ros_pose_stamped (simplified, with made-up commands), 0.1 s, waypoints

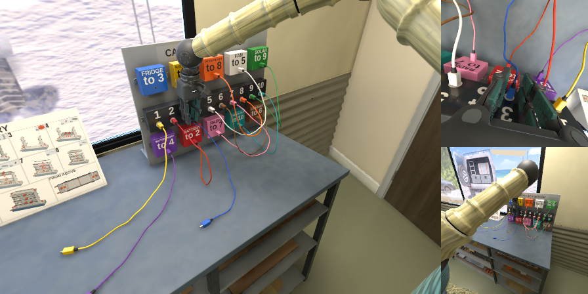R 905 -269 1059, 16 -2 -99, 12 99 0, 26. Camera 231 162 1439, 64 -54 -55, -66 -75 -3
pose: {position: {x: 0.9049, y: -0.2693, z: 1.0589}, orientation: {x: 0.058, y: 0.995, z: -0.003, w: 0.082}}
gripper: {position: 0.0260}

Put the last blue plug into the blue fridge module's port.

pose: {position: {x: 0.8907, y: -0.2671, z: 1.0802}, orientation: {x: 0.007, y: 0.997, z: 0.002, w: 0.081}}
